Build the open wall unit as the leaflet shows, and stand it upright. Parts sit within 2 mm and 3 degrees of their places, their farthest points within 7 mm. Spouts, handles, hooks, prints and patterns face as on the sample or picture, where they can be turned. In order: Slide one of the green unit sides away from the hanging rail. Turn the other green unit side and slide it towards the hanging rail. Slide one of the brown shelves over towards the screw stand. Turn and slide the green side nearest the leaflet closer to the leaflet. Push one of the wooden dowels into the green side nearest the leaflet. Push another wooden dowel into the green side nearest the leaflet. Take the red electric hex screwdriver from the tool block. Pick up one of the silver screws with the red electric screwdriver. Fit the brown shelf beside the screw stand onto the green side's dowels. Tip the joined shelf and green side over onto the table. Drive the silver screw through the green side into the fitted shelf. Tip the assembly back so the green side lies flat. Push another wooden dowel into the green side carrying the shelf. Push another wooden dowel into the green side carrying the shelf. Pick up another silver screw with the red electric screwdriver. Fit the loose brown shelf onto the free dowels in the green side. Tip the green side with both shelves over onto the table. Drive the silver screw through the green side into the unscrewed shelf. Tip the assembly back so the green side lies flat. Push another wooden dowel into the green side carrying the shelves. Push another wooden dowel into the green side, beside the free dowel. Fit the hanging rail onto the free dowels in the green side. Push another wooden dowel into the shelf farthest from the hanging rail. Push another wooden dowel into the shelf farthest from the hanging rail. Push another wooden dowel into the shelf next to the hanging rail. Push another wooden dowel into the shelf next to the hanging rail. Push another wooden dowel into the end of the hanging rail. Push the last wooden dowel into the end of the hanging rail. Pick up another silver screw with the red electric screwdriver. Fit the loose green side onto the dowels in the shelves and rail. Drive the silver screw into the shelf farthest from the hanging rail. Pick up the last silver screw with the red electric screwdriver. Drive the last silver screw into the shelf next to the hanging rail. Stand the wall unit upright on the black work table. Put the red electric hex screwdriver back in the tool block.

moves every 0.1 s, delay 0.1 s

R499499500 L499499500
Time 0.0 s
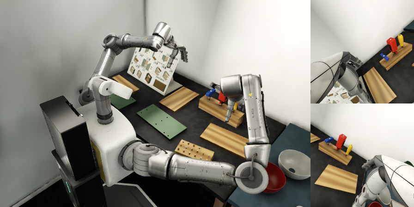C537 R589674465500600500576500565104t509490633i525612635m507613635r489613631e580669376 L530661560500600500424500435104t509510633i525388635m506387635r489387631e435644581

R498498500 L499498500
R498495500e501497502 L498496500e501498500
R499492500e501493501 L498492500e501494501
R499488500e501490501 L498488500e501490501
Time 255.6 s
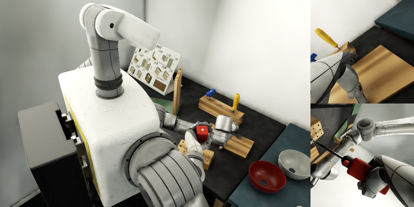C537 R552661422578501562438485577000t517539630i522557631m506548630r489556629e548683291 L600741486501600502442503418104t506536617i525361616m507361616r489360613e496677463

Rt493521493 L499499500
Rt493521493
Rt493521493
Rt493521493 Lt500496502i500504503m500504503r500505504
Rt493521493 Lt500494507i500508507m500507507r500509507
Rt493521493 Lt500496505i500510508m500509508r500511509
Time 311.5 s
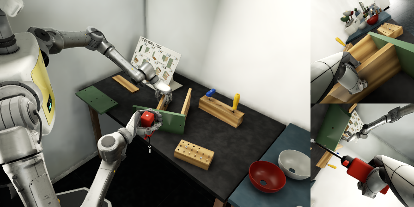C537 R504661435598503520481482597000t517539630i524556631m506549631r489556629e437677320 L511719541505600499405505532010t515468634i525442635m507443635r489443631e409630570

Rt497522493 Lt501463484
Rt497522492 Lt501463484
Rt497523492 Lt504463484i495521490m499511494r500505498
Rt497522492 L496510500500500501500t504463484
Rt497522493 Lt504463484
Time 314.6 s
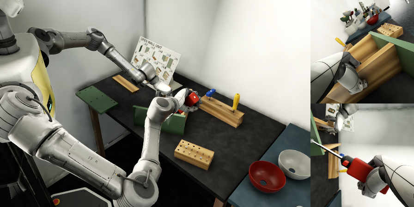C537 R545664464580559514509465593000t517539629i524556631m506549631r489556629e486650347 L512720540505600499405505532010t516468634i527443636m506443635r489443632e410631570

R515553488507511527500t497522493e494512505 Lt504463484
R509559485508514529500t497522493r500499500e491515505 Lt504463484
R501560483507516530500t497522492e489517504 Lt504463484
R491559483506517529500t497523492e486520504 Lt504463484
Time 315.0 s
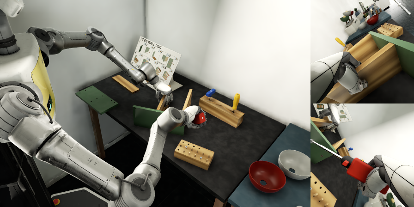C537 R550689458552585509540466585000t517539630i524556631m506549631r489556629e483656350 L512720540505600499405505532010t516468634i527443636m506443635r489443632e410631570

R483557482506519527500t497522492e483523504 Lt504463484
R474553482505522526500t497522492i498488495e479524503 Lt504463484
R466549484504523526500t497522492e476526504 Lt504463484
R459544486503524524500t497522492e473527505 Lt504463484
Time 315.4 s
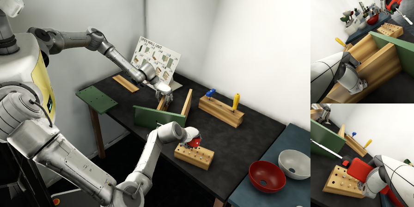C537 R539714450516599507574484565000t517539629i523556631m506549631r489556629e475666350 L512720540505600499405505532010t516468634i527443636m506443635r489443632e410631570

R452538488502525523500t497521493e470528506 Lt504463484
R446531492501526522500t497521493e467528509 Lt504463484
R442524497500527520500t497521493e465528513 Lt504463484
R439517503498529519500t497522493e464527519 Lt504463484
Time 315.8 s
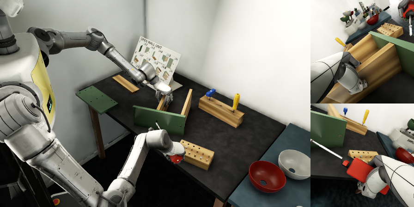C537 R517731445484598510594512531000t517539630i523556631m506549631r489556629e461678352 L512720540505600499405505532010t516468634i527443636m506443635r489443632e410631570

R437510509497530518500t497522493e463526527 Lt504463484
R443503513497527515500t497522492e466522531 Lt504463484
R454498515496522511500t497522492i499488496e473516531 Lt504463484
R467495515496516508500t497522492e485508526 Lt504463484
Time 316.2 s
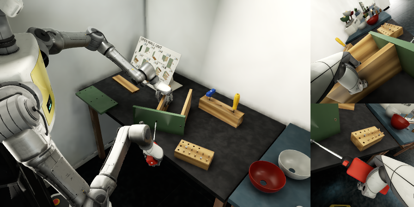C537 R488735449465592519592537486000t517539630i523557631m506549631r489556629e442691365 L512720540505600499405505532010t516468634i527442636m506443635r489443632e410631570

R478495513497511506500t497522492e498501516 Lt504463484
R485496510498508504500t497521493e506498509 Lt504463484
R490496507499506502500t497521493e507498506 Lt504463484
R494496505499503501500t497521492i498486494e505498503 Lt504463484
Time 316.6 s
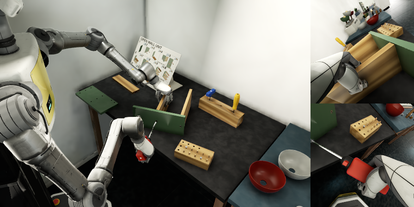C537 R481734454462590521587542473000t517539630i524557632m506549631r489556629e441691369 L512720540505600499405505532010t516468634i527443636m506443635r489443632e410631570

Rt497522492 Lt504463484
R500499500500500500500t497521493 Lt504463484
Rt496521493 Lt504463484
Rt497521493 Lt504463484
